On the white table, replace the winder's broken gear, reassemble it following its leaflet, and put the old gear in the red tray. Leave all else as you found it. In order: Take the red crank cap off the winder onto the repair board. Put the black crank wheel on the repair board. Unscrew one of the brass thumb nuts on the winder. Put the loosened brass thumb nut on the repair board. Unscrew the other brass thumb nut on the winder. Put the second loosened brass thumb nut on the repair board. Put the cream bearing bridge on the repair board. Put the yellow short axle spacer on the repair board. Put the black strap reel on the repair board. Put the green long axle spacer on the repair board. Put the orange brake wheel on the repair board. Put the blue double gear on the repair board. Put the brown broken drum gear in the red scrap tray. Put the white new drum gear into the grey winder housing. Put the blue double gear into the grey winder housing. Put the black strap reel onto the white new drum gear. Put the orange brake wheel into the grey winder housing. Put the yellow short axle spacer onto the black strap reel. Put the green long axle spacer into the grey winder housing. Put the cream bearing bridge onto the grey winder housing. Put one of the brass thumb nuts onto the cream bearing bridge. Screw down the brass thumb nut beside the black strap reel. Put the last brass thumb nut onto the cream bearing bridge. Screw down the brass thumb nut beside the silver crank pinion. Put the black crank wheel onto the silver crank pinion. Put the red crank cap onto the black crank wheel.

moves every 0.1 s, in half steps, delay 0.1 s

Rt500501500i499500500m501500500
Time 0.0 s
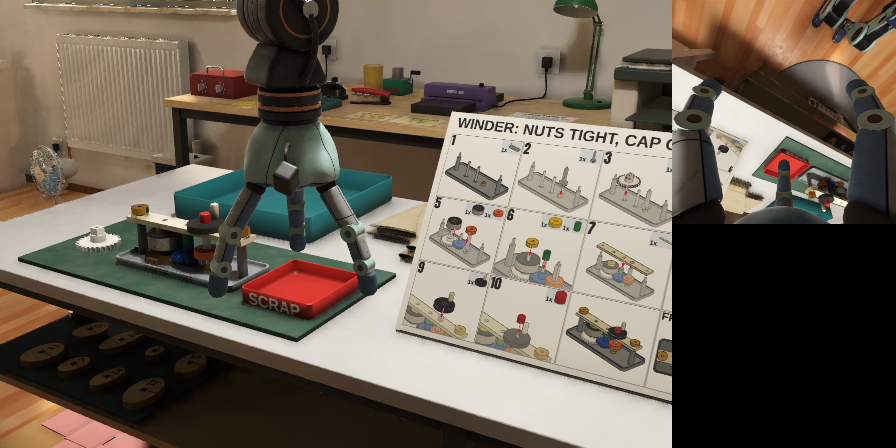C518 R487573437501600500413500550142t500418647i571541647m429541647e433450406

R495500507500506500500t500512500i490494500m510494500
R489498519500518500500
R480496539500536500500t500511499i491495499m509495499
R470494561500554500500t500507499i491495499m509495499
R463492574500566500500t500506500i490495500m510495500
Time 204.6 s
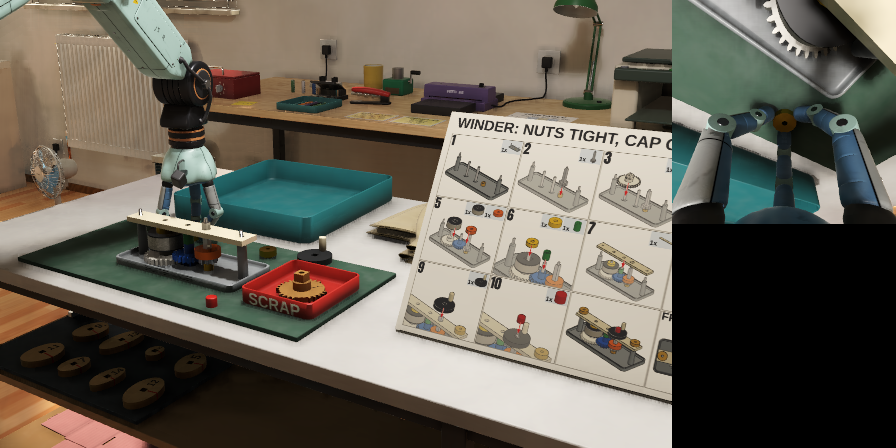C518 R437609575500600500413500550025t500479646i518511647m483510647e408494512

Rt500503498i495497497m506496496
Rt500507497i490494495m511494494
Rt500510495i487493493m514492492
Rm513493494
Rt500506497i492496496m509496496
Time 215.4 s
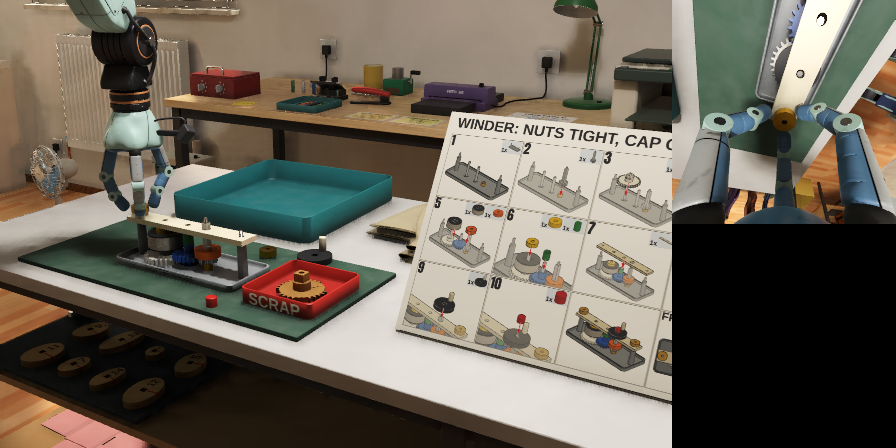C518 R420591556500600500437500422032t500476647i521512647m479512647e398468498

Rt500506500i496497500m505497500
Rt500506500i496497500m505497500
Rt500501500i500499500m503498500
Rt500505497i495497497m505497497
Rt500508495i490494495m510494494
Rt500509496i489494495m510494494
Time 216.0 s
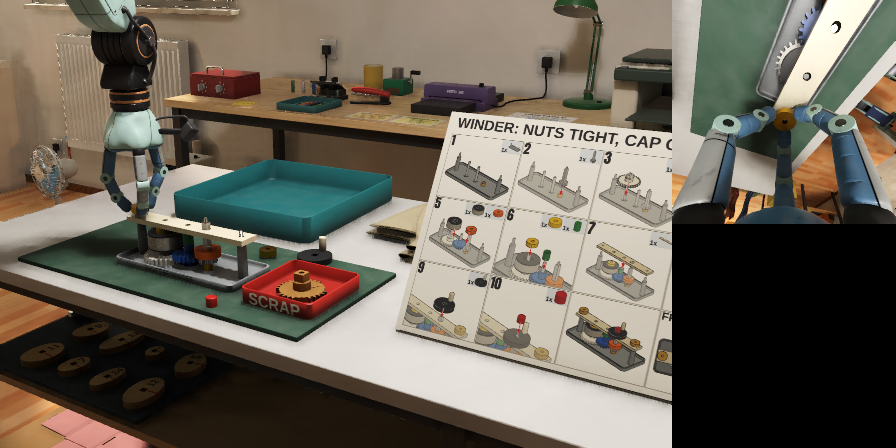C518 R420591556500600500440500420023t500481647i518510647m484509647e398468498

Rt500508497i491495496m509495496
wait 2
R500498500500524500500
R500498500500554500500
R501500498500584500500
R501500498500604500500
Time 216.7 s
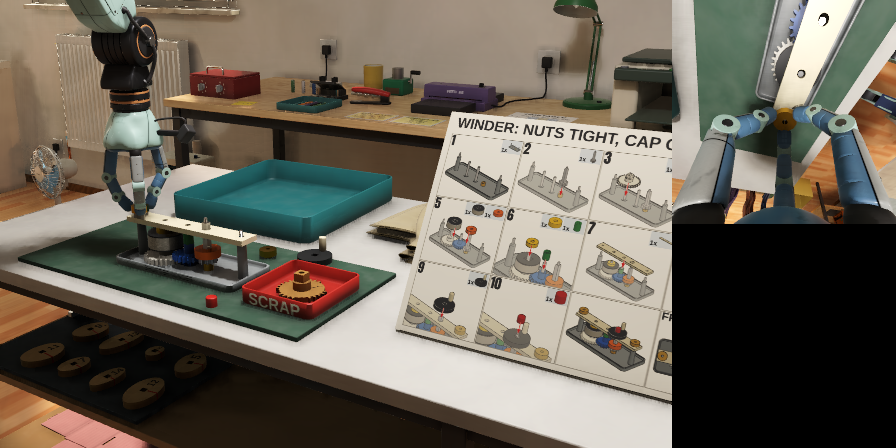C518 R420591556500600500426500433022t500482647i518510646m484509647e398468498

R501500498500614500500
R499500497498620499500t500509496i489494495m510494495
R498498499498620499500t500510495i488493494m512493493
R498500499500618500500t500511495
R498500499500620500500i488494494
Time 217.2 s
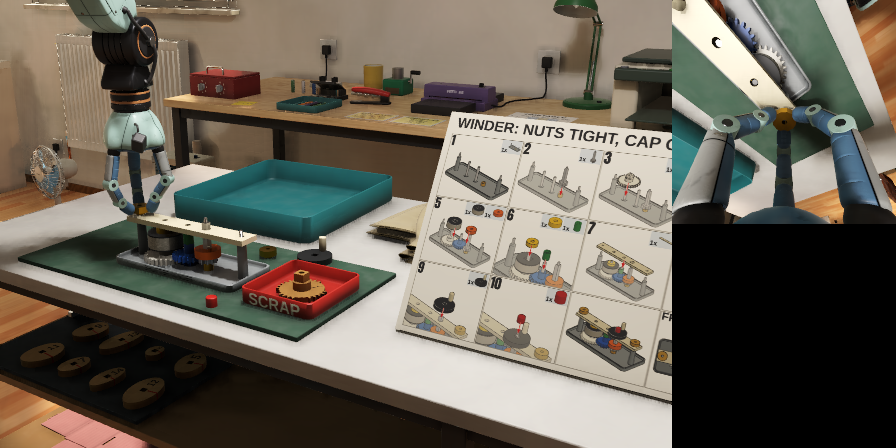C518 R420591556500600500409500542021t500481647i517509646m484509646e398468498

R498498499500618500500
R498498499500618500500
R496498499500618500500
R496498501500620500500
R497498501500618500500
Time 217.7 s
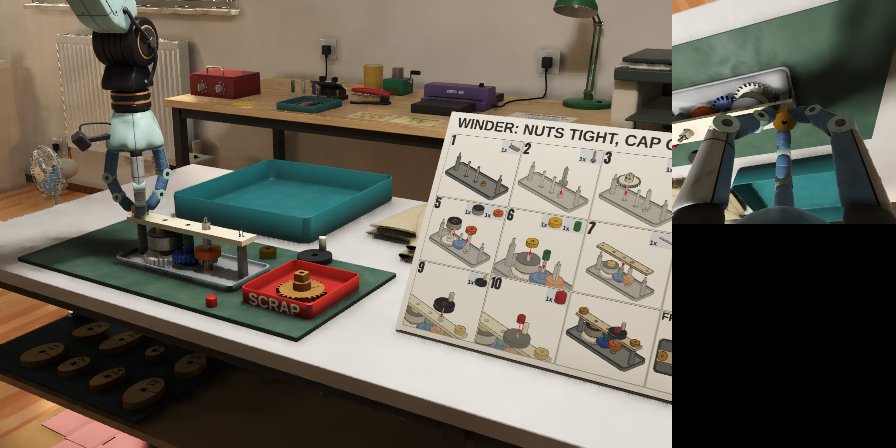C518 R420591556500600500485500599021t500482647i517510646m484509646e398468497

R497498501500622500500
R497498501500622500500
R497498503500620500500
R497498503500620500500
R499498504501616498500
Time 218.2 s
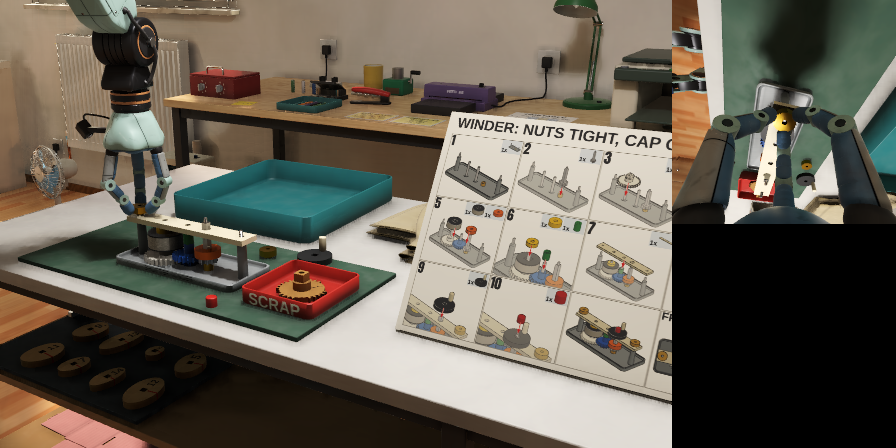C518 R420591555500600500588500548021t500482647i516510646m484509646e398468498

R499498504501620498500
R499498504501616498500
R499498502500616500500i489492494
R501498503500618500500
R501498503501620498500
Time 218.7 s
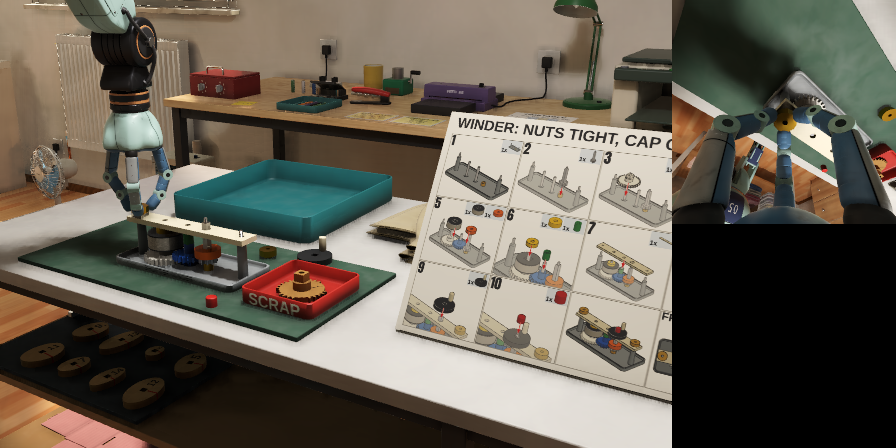C518 R420591555500600499588500452021t500482647i517510646m484509646e398468498

R501498503501620498500
R501498503501616498500
R502498501500594500500
R500498500500566500500t500507497i491494496m510495496
R500498500500536500500t500503499i497498499m503498499
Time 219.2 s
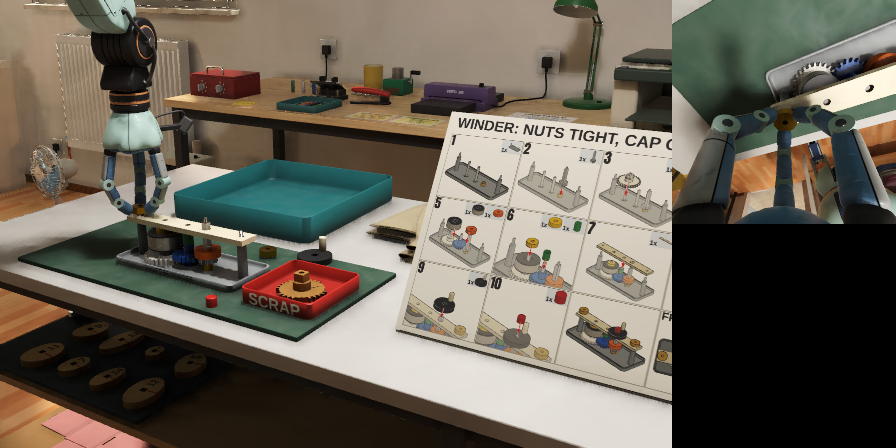C518 R420591556500600500504500400021t500482647i517510646m484509646e398468498

Rt500499500i501501500m499500500
Rt500497500i502502500m497501500
Rt500495500i504502500m495502500
Rt500493500i505503500m495503500
Rt500495500i502501500
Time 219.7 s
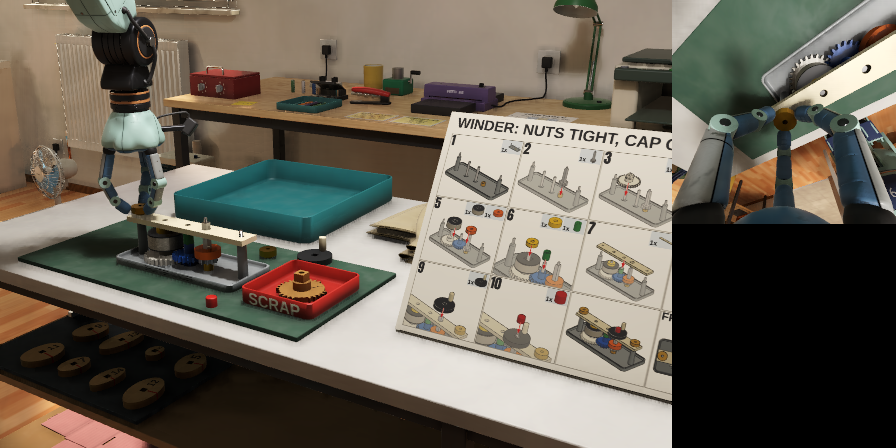C518 R420591556500600500488500401030t500478647i520512647m481511647e398468498

Rm498501500
R500500500500496500500
R500500500500476500500
R500500500500450500500
R500500500500418500500
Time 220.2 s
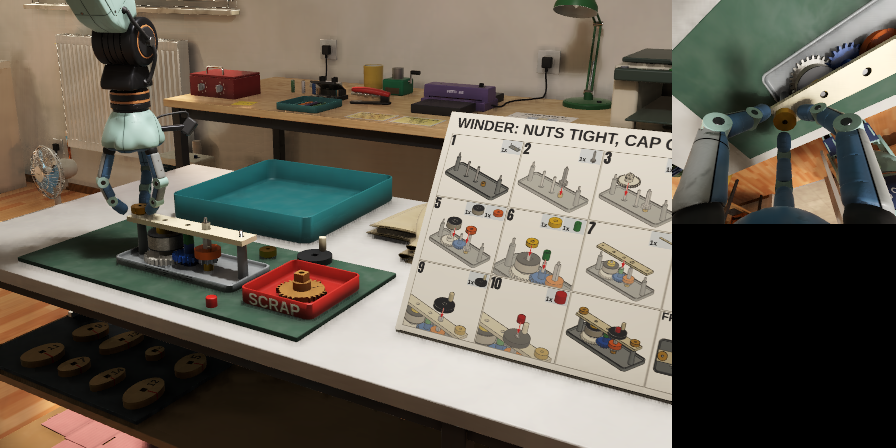C518 R420591556500600500495500400035t500474647i522513647m478513647e398468498

R500500500500394500500
R500500500500384500500
R500500500500384500500
R500500500502382501500
R500500500501380503500
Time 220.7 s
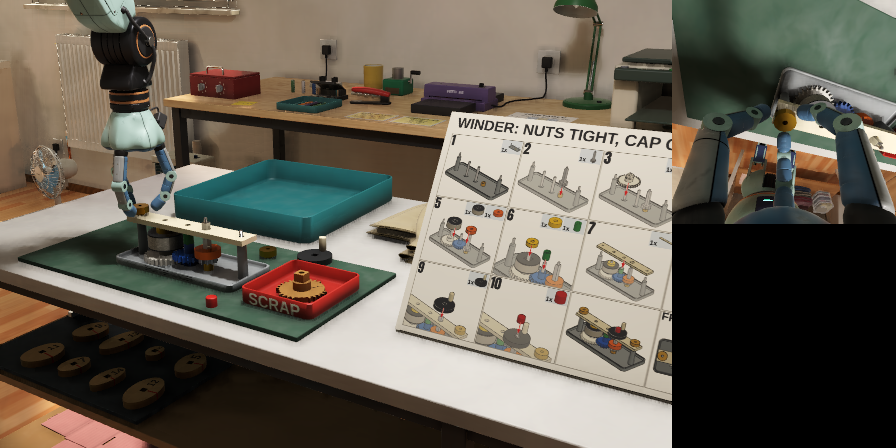C518 R420591556501600500577499437035t500474647i522513647m478513647e398468498

R500500500500382500500
R500502500500382500500
R500500500500380500500
R502500501500380500500
R500500500500380500500
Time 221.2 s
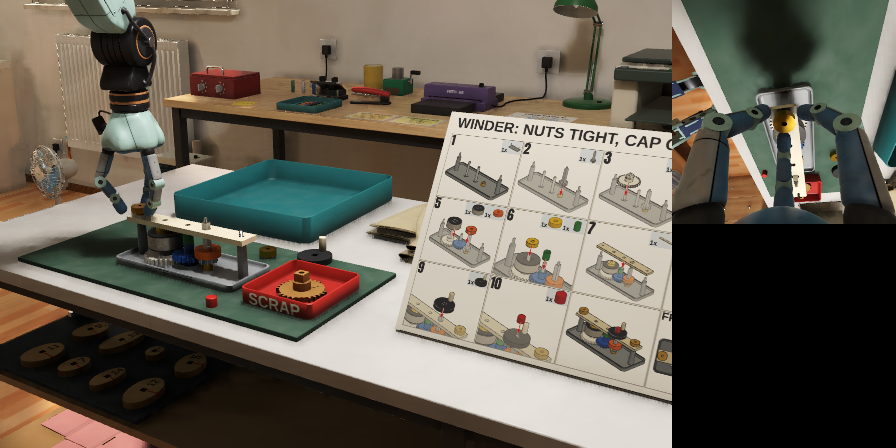C518 R420591556500600500591500541035t500474647i522513647m478513647e398468498

R500500500500384500500
R500500500500380500500
R500500500500382500500
R500500500500382500500
R500500500500384500500
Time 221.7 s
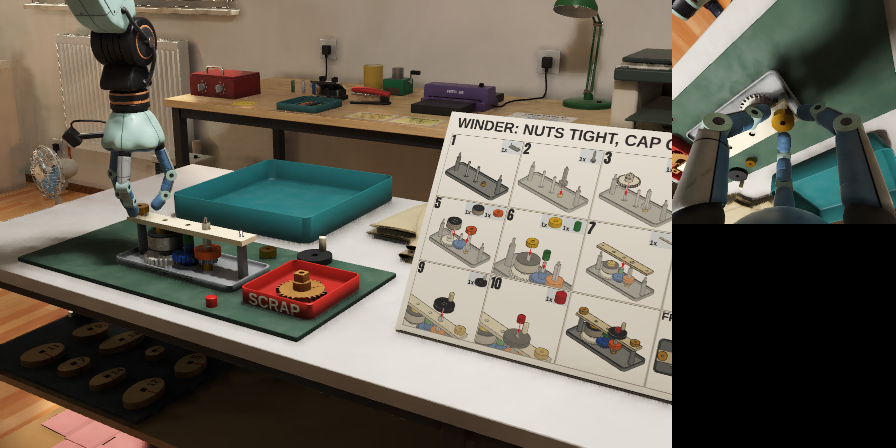C518 R420591556500600501492499600035t500474647i522513647m478513647e398468497

R500500500500382500500
R500500500500382500500
R500500500500382500500
R500500500500380500500
R500500500500382500500
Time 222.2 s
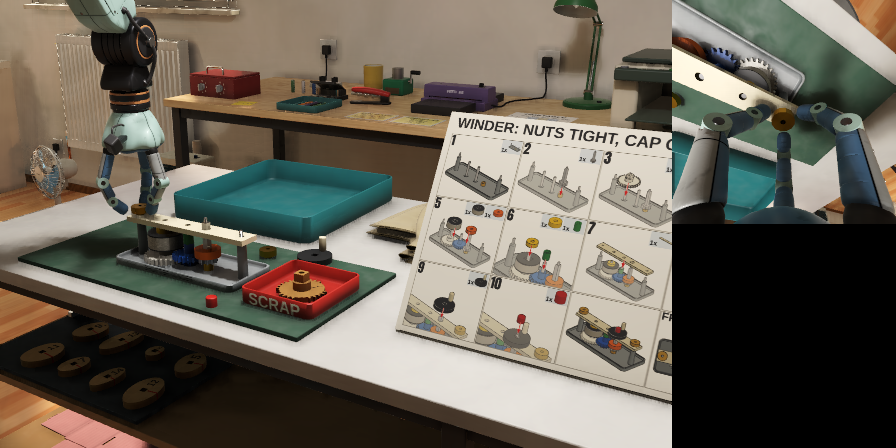C518 R420591556500600501412500547035t500474647i522513647m478513647e398468497

R500500500500382500500
R500500500500380500500
R500500500500386500500
R500500500500410500500
R500500500500434500500t500506500i496497500m505497500
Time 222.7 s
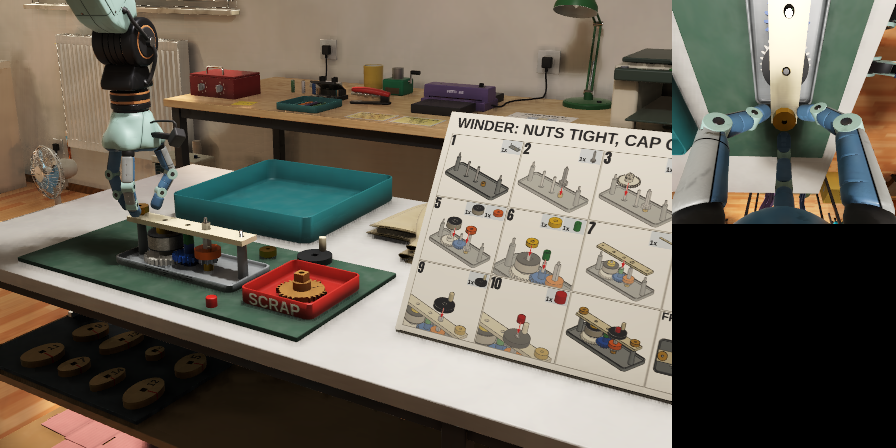C518 R420591556500600500418500443035t500474647i522513647m478513647e398468498

R500500500500464500500
R500500500500488500500t500506500i496497500m505497500
Rt500506500i495498500m505497500
Rt500503500i499500500m505497500
Rt500502499i498499499m502499499
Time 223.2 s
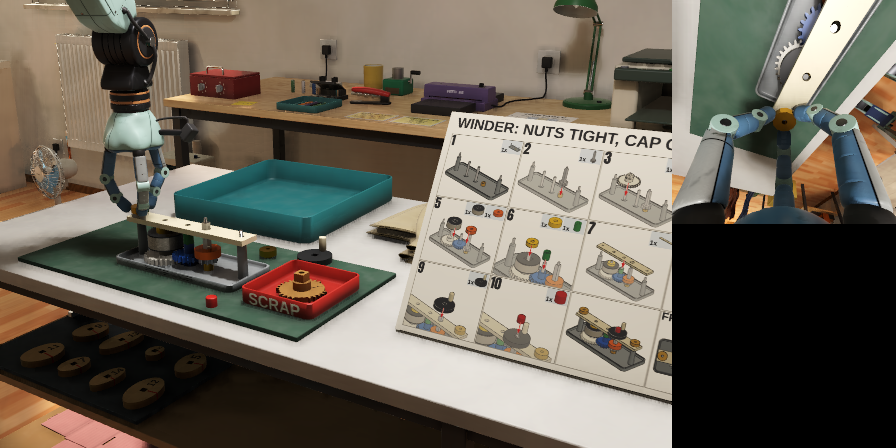C518 R420591556500600500440500420024t500481648i518511647m483510647e398468498

Rt500505497i493496496m506496496
Rt500508496i489493495m510494494
hold
Ri491494496m509495496
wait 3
R500498500500524500500
R500500500500552500500
R500500500500582500500
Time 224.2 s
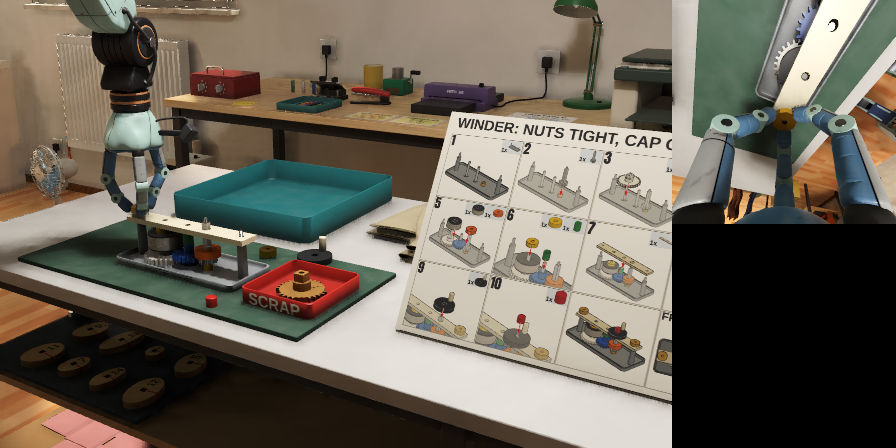C518 R420591556500600500434500425022t500481647i518510647m485510647e398468498

R500500500500606500500
R500500500500616500500t500508497i490495496m508493496
R500500500500618500500t500509496i489494495m509492495
R498500499498620499500t500510496i487493494m510492494
R498498499498620499500t500511495m511492494
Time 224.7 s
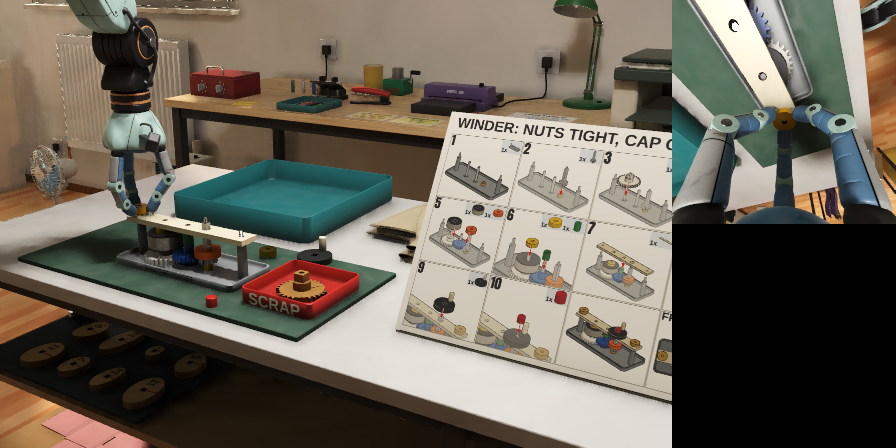C518 R420591556500600500400500509022t500481647i518509647m485509647e398468498

R498500499500618500500
R498500499500620500500
R498498499500618500500
R498500499500620500500
R498500499500618500500
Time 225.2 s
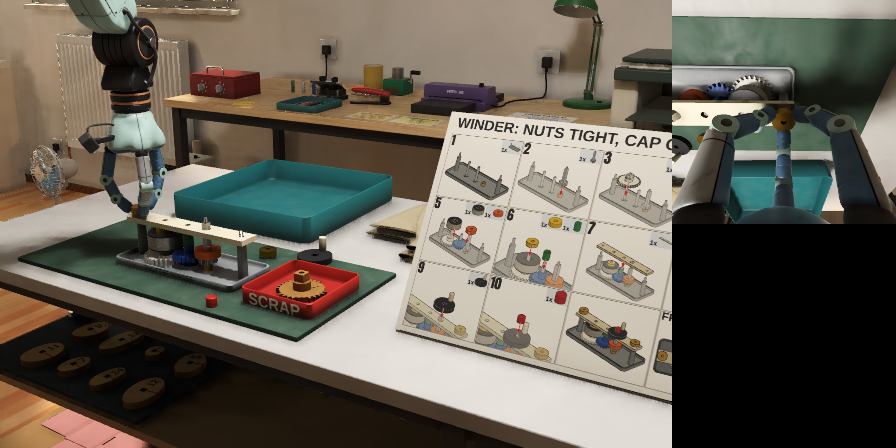C518 R420591556500600500464500593022t500481647i517509646m484509647e398468498

R498500499500620500500
R497500501500618500500
R497498501500618500500
R497498501500616500500
R497500501500620500500
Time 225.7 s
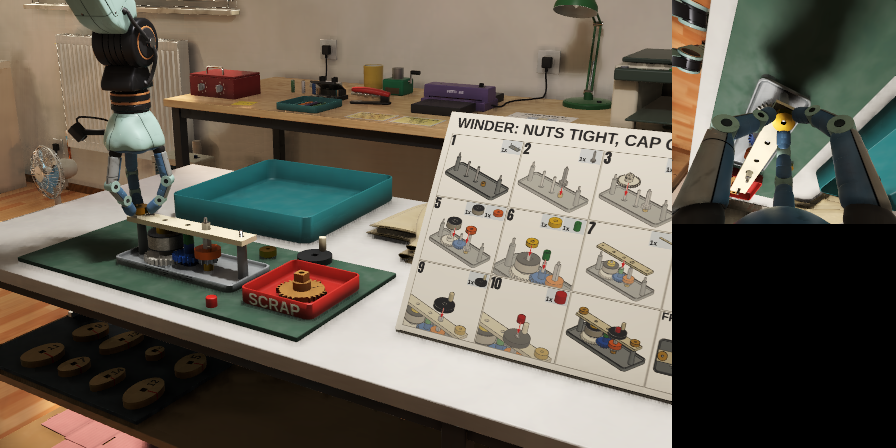C518 R420591556500600500567500574022t500481647i516510646m484509647e398468498

R497500501500620500500
R497498501500618500500i490492494m512491493
R499498502500618500500
R499500502500618500500
R499500502501620498500
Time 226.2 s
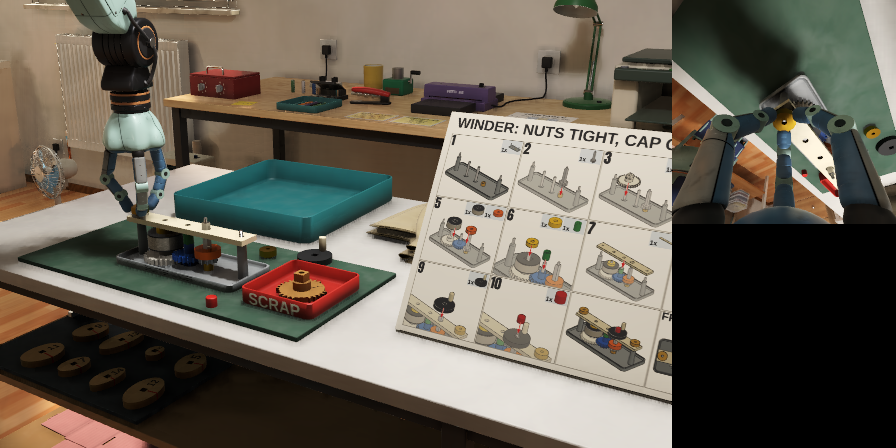C518 R420592555500600500596500473022t500482646i517510646m484509647e398468498

R499498502501620498500
R499498502500620500500
R499500502500616500500
R499500502500592500500
R499498502500566500500t500508497i491494496m509493495
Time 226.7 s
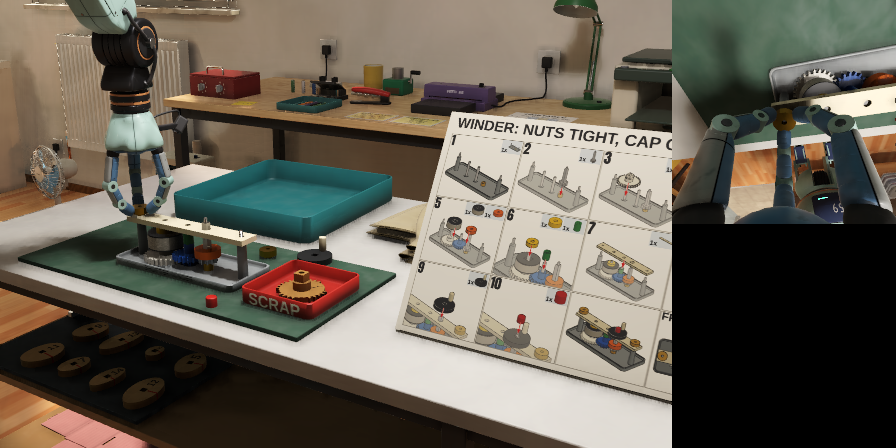C518 R420592556500600500519500402022t500482646i517510646m484509646e398468498

R501498503500536500500t500503499i497498499m503498499
Rt500499500i501501500m499500500
R500500500500502500500t500497500i502501500m497501500
R500500500t500495500i504502500m496502500
Rt500494500i505502500m494502500
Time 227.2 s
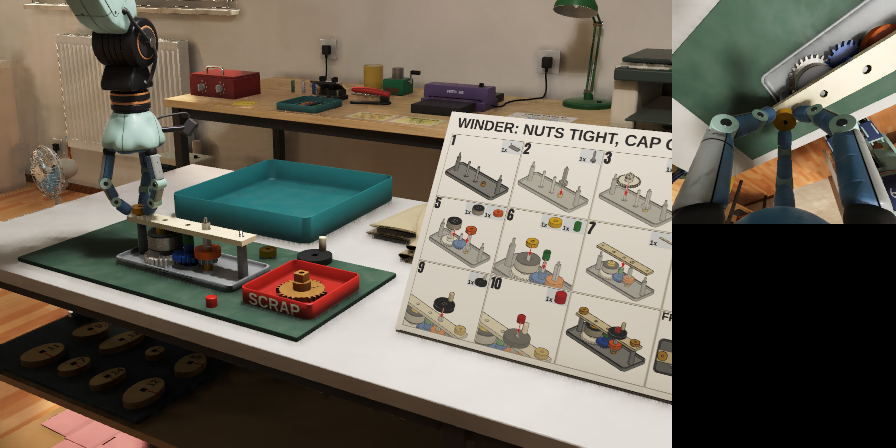C518 R420591556500600500487500401026t500479647i519511647m482511647e398468498

Ri503502500
Rt500498500i501501500m498501500
R500500500500496500500
R500500500500476500500
R500500500500450500500
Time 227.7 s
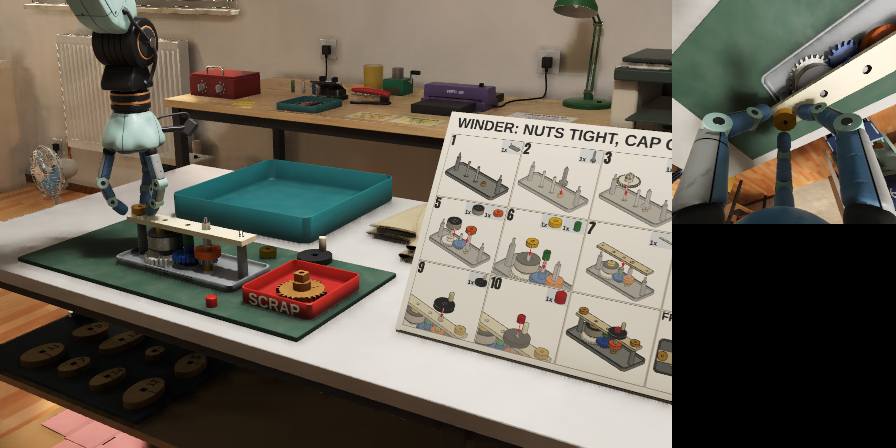C518 R420591556500600500491500400036t500474647i523513647m478513647e398468498

R500500500500418500500
R500500500500394500500
R500500500500384500500
R500500500500380500500
R500500500500380500500
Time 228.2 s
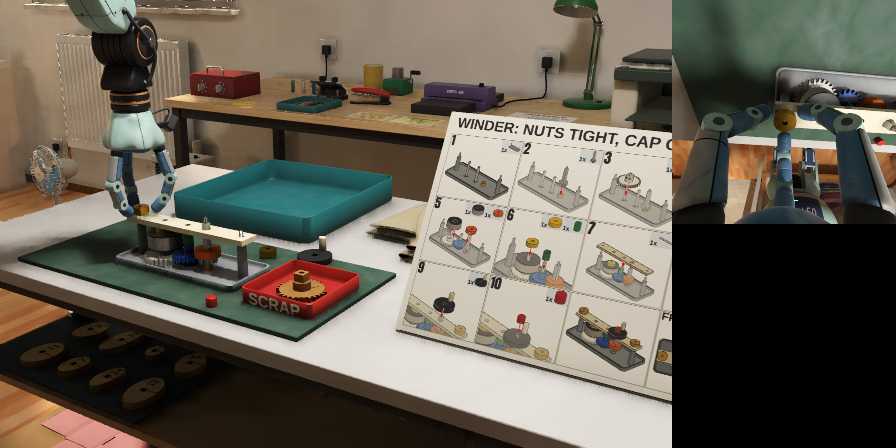C518 R420591556500600500571500429036t500474647i523513647m478513647e398468498

R500500500502382501500
R500500500501382503500
R501500498499380502500
R500500500500380500500
R500500500500380500500
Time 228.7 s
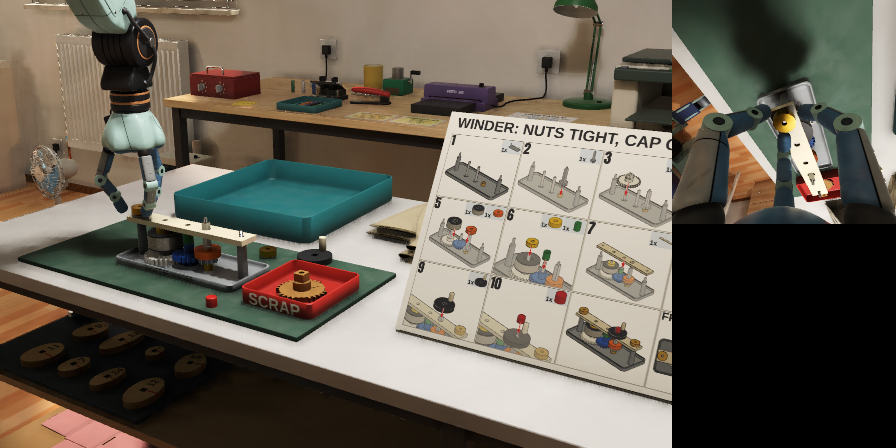C518 R420591556500600500598500521036t500474647i522513647m478513647e398468498

R500500500500382500500
R500500500500384500500
R500500500500382500500
R500500500500380500500
R500500500500380500500
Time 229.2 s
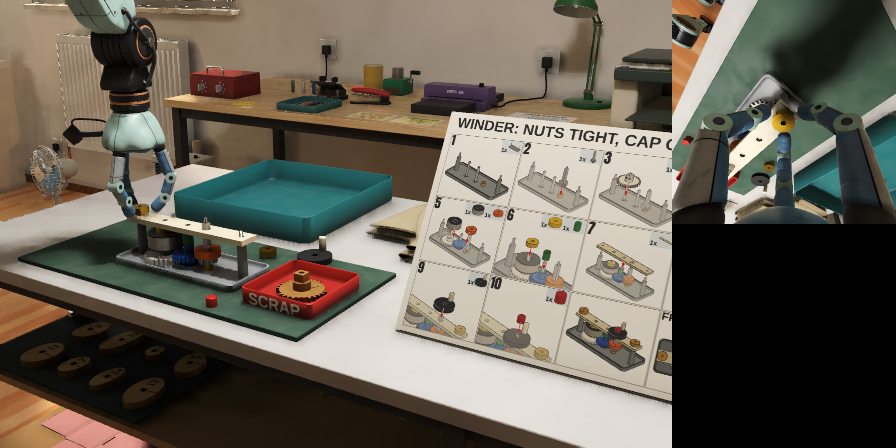C518 R420591556500600500526500597036t500474647i522513647m478513647e398468498

R500500500500382500500
R500500500500380500500
R500500500500380500500
R500500500500382500500
R500500500500384500500
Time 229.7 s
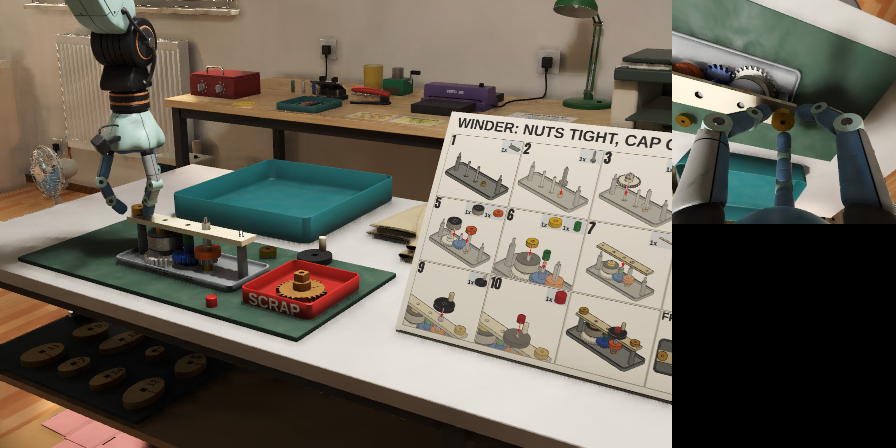C518 R420591556500600500424500565036t500474647i522513647m478513647e398468498

R500500500500382500500
R500500500500382500500
R500500500500380500500
R500500500500384500500
R500500500500406500500
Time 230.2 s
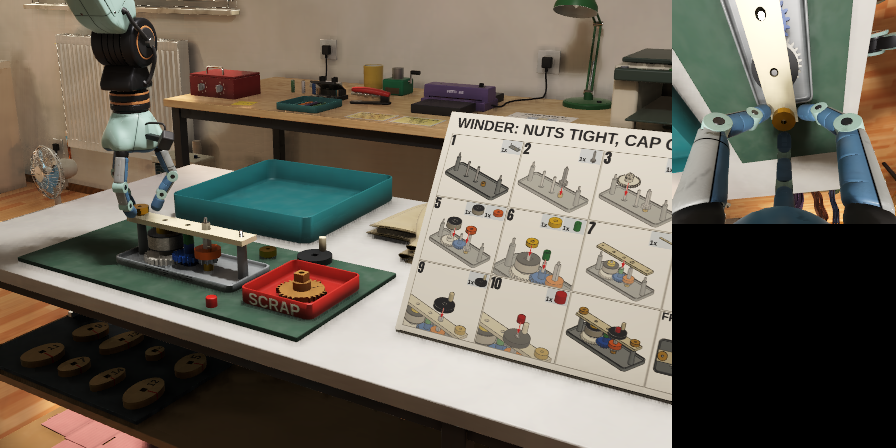C518 R420591556500600500407500462036t500474647i522513647m478513647e398468498

R500500500500434500500
R500500500500464500500
R500500500500488500500
hold
hold
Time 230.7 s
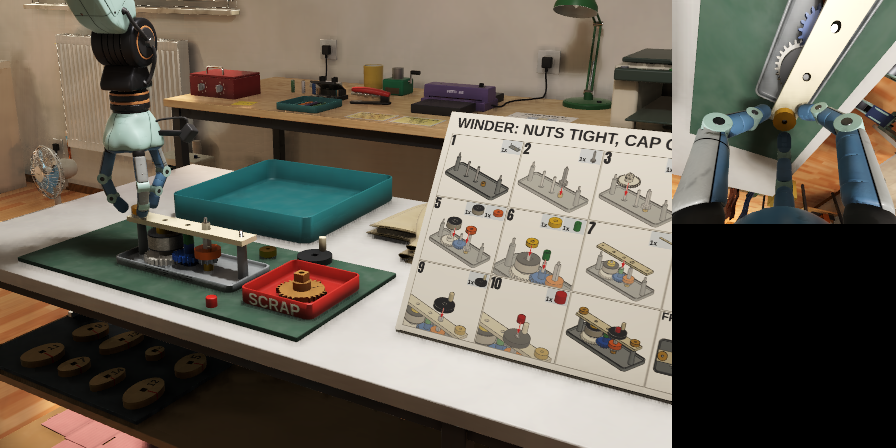C518 R420591556500600500440500420036t500474647i522513647m478513647e398468498

Rt500506500i495497500m505497500
hold
Rt500506500m505497500
Rt500506500i495497500m505497500
Rt500500499i499499500m505497500
Rt500500499m503498499
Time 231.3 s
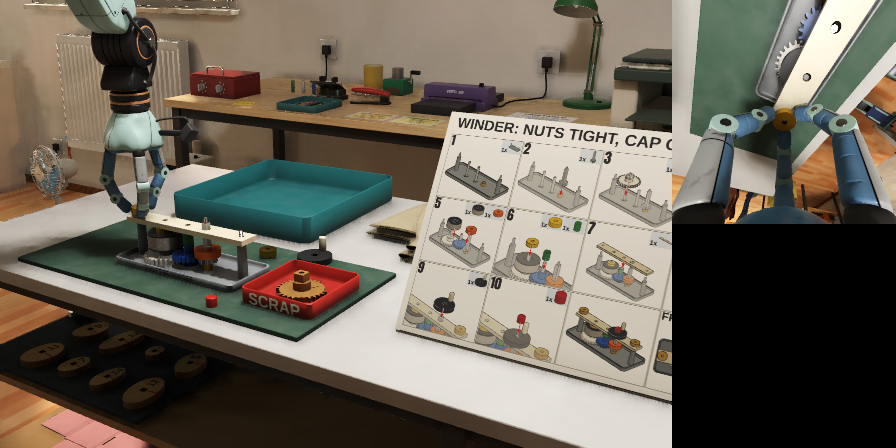C518 R420591556500600500440500420025t500480647i519511647m483510647e398468498

Rt500511495i488493493m512493493
Rt500519492i479488488m519489488
R500500500500512500500t500520491i477487487m520488487
R500500500500534500500m520488487
R500500500500564500500t500517492
R500498500500590500500i478489488
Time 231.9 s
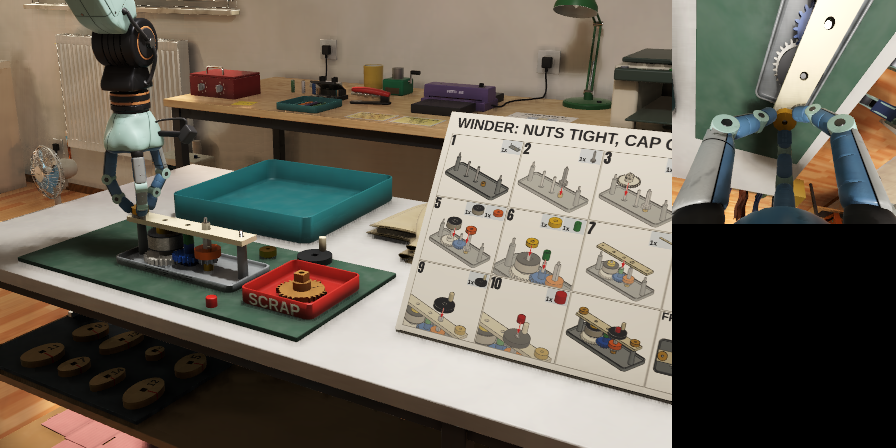C518 R420592556500600500431500428021t500482646i518509646m485509647e398468498

R500498500500606500500t500518491i476489486m521486486
R498500499500612500500t500521489i474487484m523485483
R498500499500610500500t500523488i471486482m526483481
R498498499500610500500t500524487i470486481m527483480
R498498499498612499500
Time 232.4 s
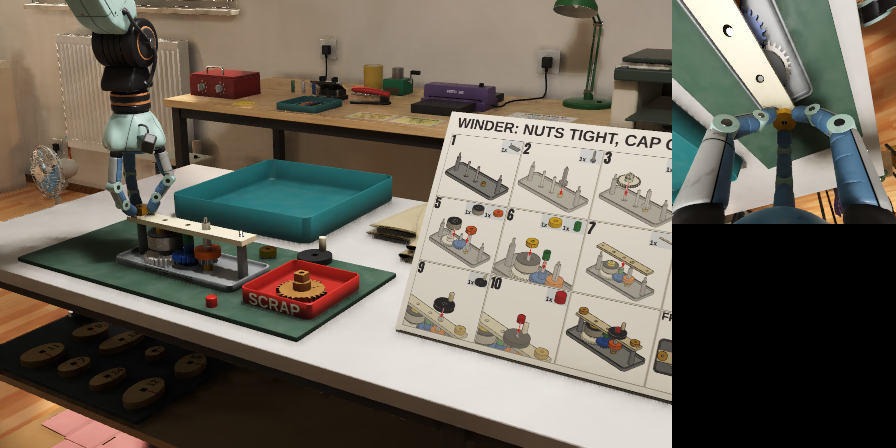C518 R420592556500600501403500524020t500482646i517509646m485509646e398468498

R498498499500612500500i471486481
R497498501500612500500
R497498501500612500500
R497498501500610500500
R497498501500614500500
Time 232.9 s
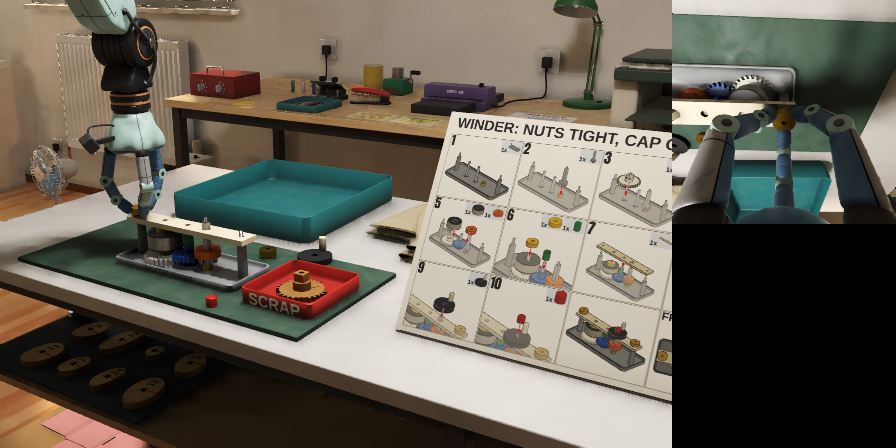C518 R420592556501600500461500592020t500482646i517509646m485509646e398468498

R497498501500614500500
R497498501500612500500
R499498502500612500500i471488481m527481479
R499498502500612500500
R499498502500612500500i469491481m525477479
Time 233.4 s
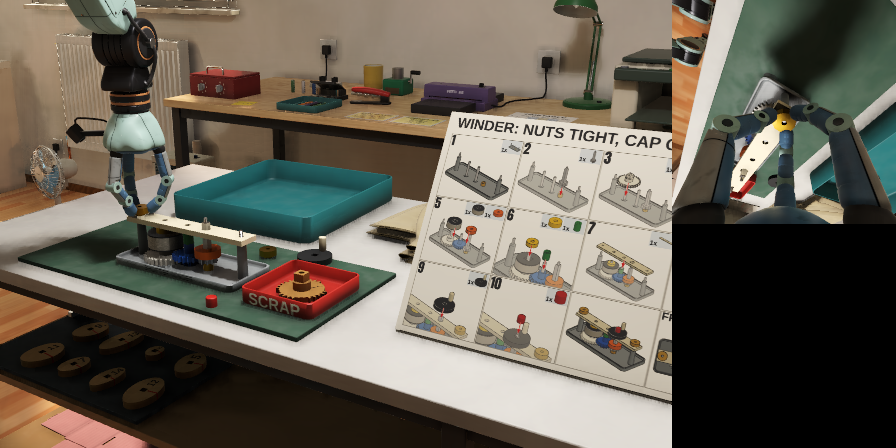C518 R420592556500600499561500579020t500483646i518506646m487512646e398468498

R499498502501612498500i468492481m523475479
R499498502501596498500i468493481m521472480
R500500500500472500500
Ri467494481m518469480
hold
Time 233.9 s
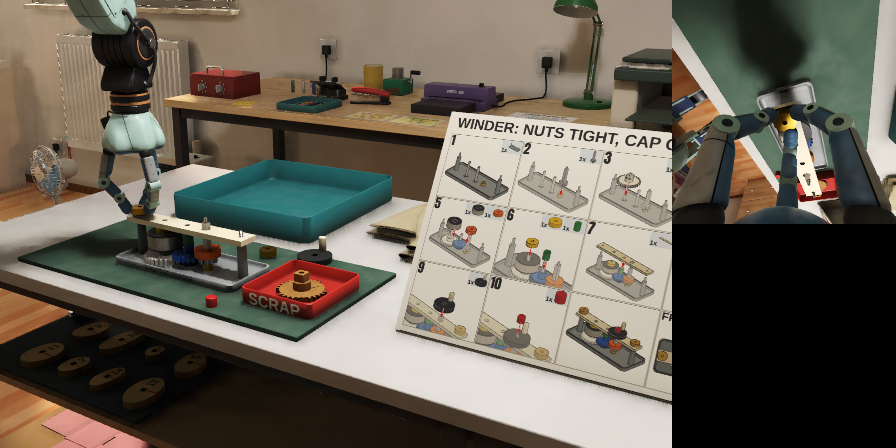C518 R420592556500600500592500539020t500482646i516509646m488513646e398468498

Ri473488482
Ri475486483
Rt500516492i483490490m518482487
Rt500504498i496498498m504495498
Rt500499500i501501500m499501500
Rt500497500i502502500m497502500
Rt500494500i505503500m493503500
Rt500492500i507502500m491501500
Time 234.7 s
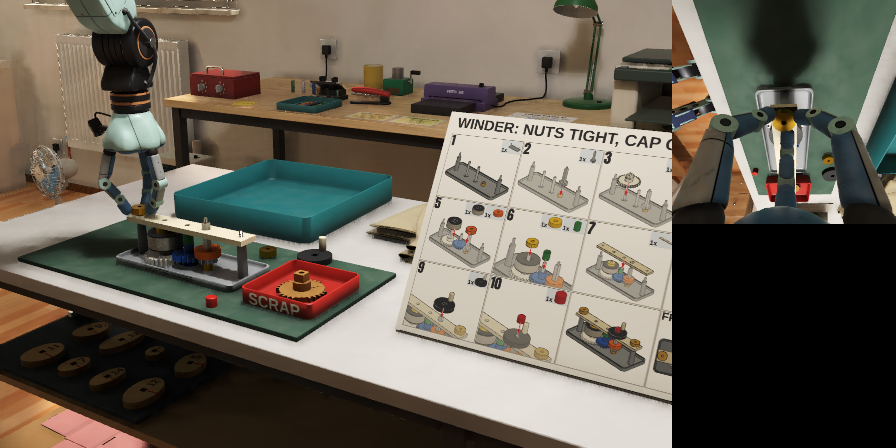C518 R420592556500600499591500541025t500479647i516513646m485514647e398468498

Rt500495500i508501500m493500500
Ri505500501
R500496500m499499500
R500486500i500499500
R504478499500496500500
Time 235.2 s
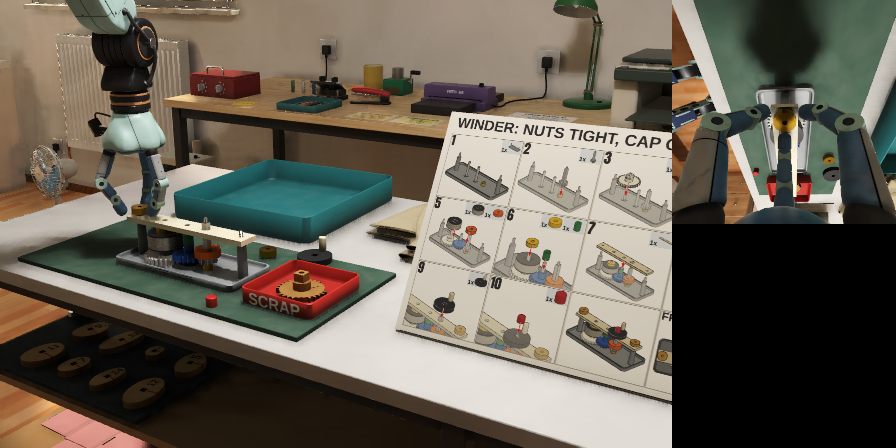C518 R420591555500600499591500541038t500473647i523514647m477514647e398468498

R519480500500484500500
R540488500499468502500
R567502496499450502500
R587512495502436501500
R596516494502428501500
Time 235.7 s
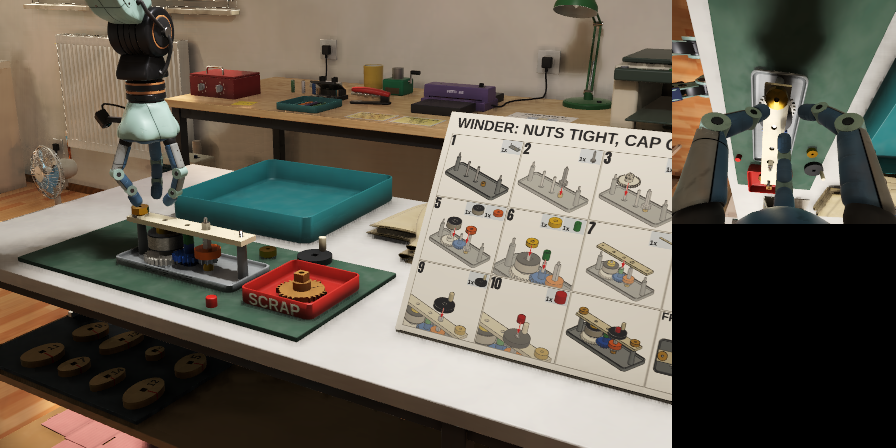C518 R428588555500600499580501560038t500473647i523513646m477514647e402468496

R598518495500426500500
R600522493500424500500
R598524493502424501500
R596530494502424501500
R587538495503428499500
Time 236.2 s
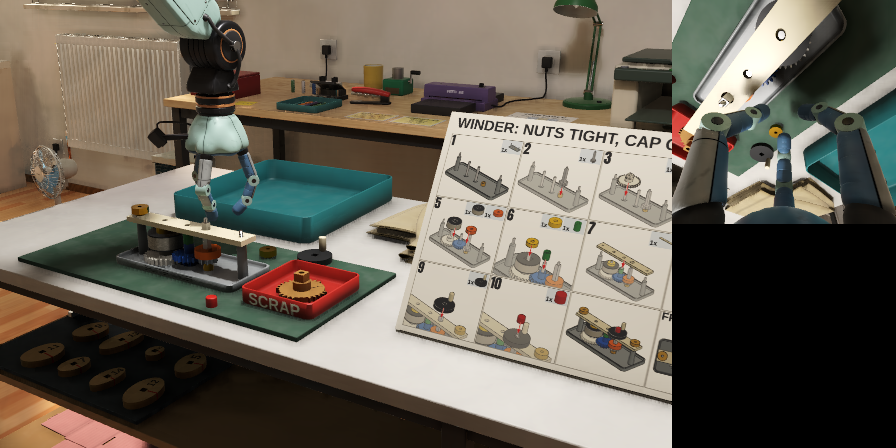C518 R455593553499600499523501597038t500473647i523513646m477514647e415478497

R563546497501440498500
R541546498501450498500
R522538499501466498500
R507524498501482498500
R500512500501492498500
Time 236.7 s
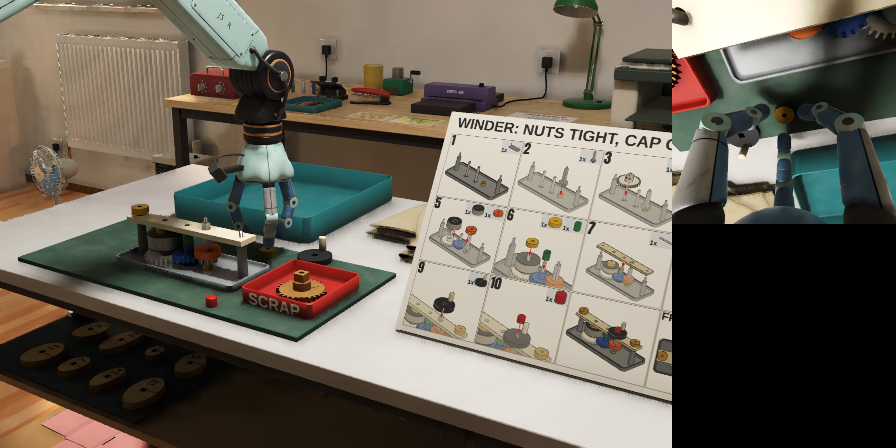C518 R470604552499600499472500596038t500473647i523513646m477514647e425491499

hold
hold
hold
R501508503502498501500
R502516505502496501500
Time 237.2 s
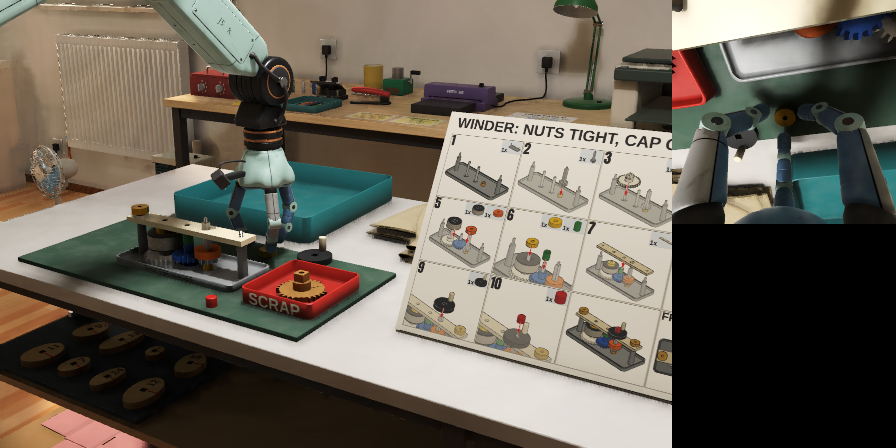C518 R470606552500600500469500595038t500473647i523513646m477514647e425491499

R501520503500496500500
R499516502
hold
R500502500
Rt500505500i496498500m505497500
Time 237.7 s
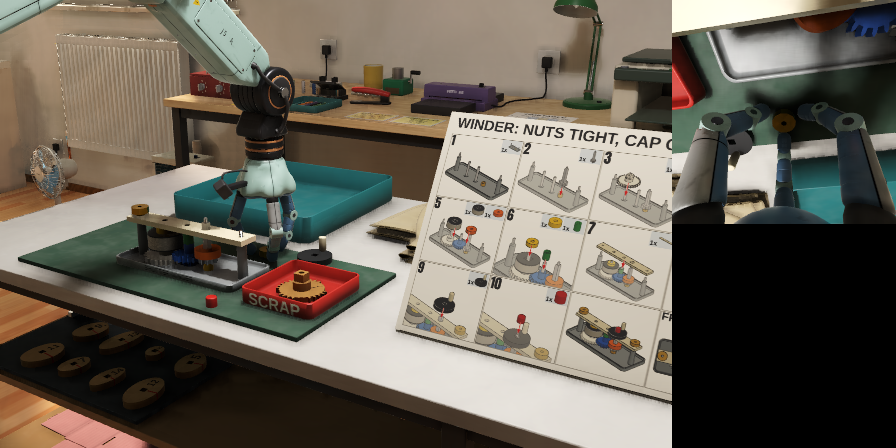C518 R470609553500600500467500594038t500473647i523513646m477514647e426494500

hold
Rt500505500i496498500m505497500
Rt500505500i496497500m505497500
Rt500505500i496497500m505497500
Rt500503500i496497500m501499500
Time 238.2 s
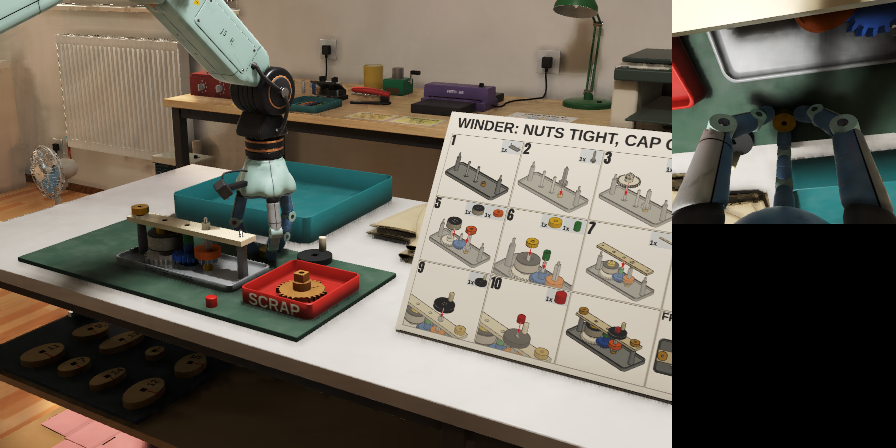C518 R470609553500600500467500594025t500480647i518511646m483510647e426494500

Ri499500500m502498499
Rt500505497i495497497m507496496
Rt500509496i491495495m512493494
Rm511494495
Rt500507497m510494495
hold
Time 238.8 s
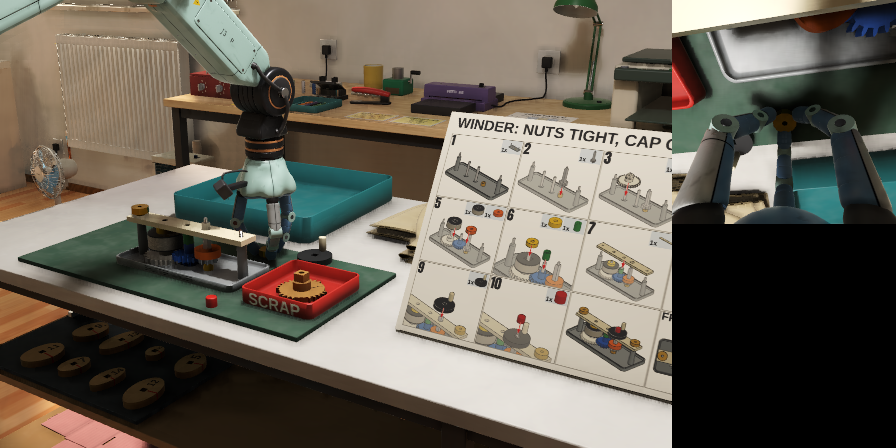C518 R470609553500600500467500594022t500481647i517510646m484510647e426494500

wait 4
R501498498
hold
hold
hold
R500488500500490500500
R499474497500476500500
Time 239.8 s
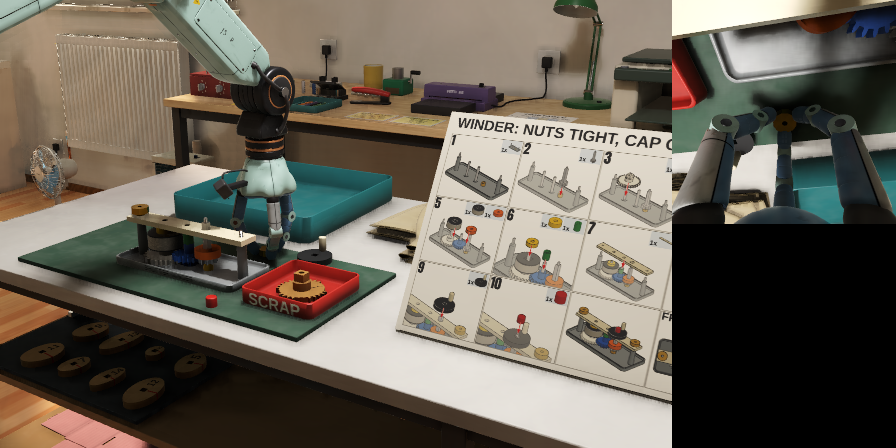C518 R470609553500600500467500594022t500481647i517510646m484510647e426494500

R495456483502446501500
R492442468502414501500
R488440451500394500500
R483446441500388500500t500509496i490494495m511493494
R483450434500384500500i488494494m512492494
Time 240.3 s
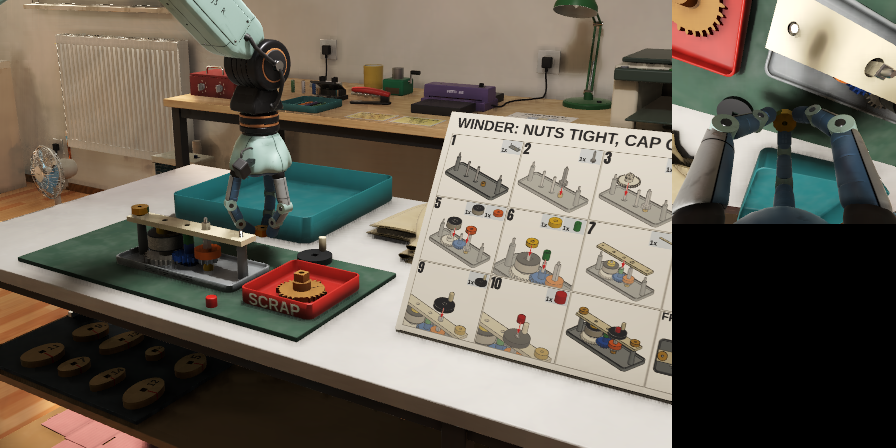C518 R469597546500600501420500559022t500481647i517510646m484510647e423482495

R483454434500388500500t500510496
R483460441500400500500
R486468450500416500500m513492494
R491478467500442500500i488493494
R496486482500464500500
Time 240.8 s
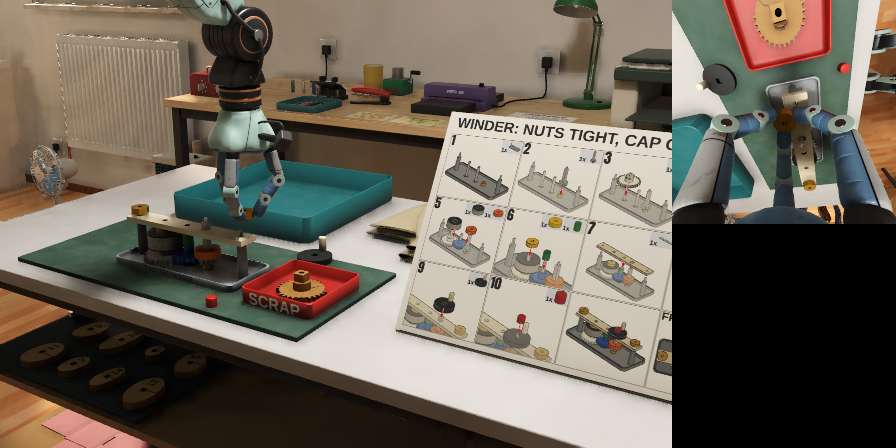C518 R464585529500600501407501463022t500482646i516510646m484509647e417465482

R499494491498482499500t500508496i490494495m511493494
Rt500507497i492495496m509494495
R500500500
hold
R500500500
